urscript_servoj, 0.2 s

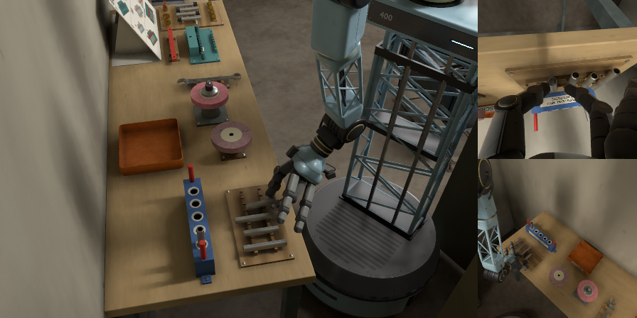R joints -2 71 -1 132 18 -63 -61, 576 -73 904, 61 -28 -74, 59 79 19, 26, tips 0 -26 176, 30 125 157, 0 24 178, -30 125 157. Torso joints 791. Camera 1247 427 1884, -51 -48 -71, -68 73 -1
servoj([-0.0375, 1.2427, -0.0228, 2.2995, 0.3186, -1.1005, -1.0706])
rq_move(211)
set_thumb([0.000, -0.026, 0.176])
set_index([0.030, 0.125, 0.157])
set_middle([0.000, 0.024, 0.178])
set_ring([-0.030, 0.125, 0.157])
set_torso([0.791])

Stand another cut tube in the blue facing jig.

servoj([-0.0459, 1.2492, -0.0233, 2.2974, 0.3276, -1.1031, -1.0752])
